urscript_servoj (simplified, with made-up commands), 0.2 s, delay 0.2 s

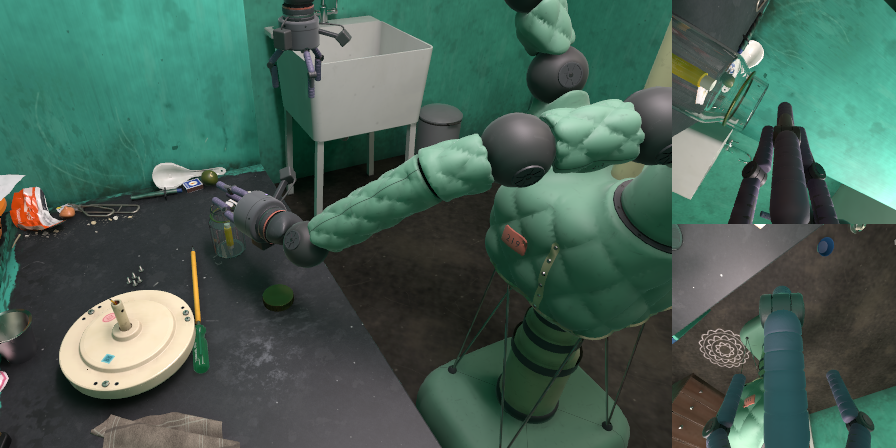R joints 19 17 5 85 -20 68 -12, 506 -433 1068, 0 0 -100, 0 -100 0, 102. L joints -15 75 17 43 100 48 10, 732 -278 943, 35 -93 -7, 82 27 50, 24. Torso joints 202. Camera 847 520 1452, -33 -73 -60, -91 41 0
right: servoj([0.3366, 0.2911, 0.0838, 1.4893, -0.3562, 1.1794, -0.2158])
right: rq_move(0)
left: servoj([-0.2624, 1.3095, 0.3052, 0.7544, 1.7532, 0.8430, 0.1810])
left: rq_move(196)
set_torso([0.202])

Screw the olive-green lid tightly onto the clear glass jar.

left: servoj([-0.2635, 1.2877, 0.3093, 0.7694, 1.7503, 0.8422, 0.1857])
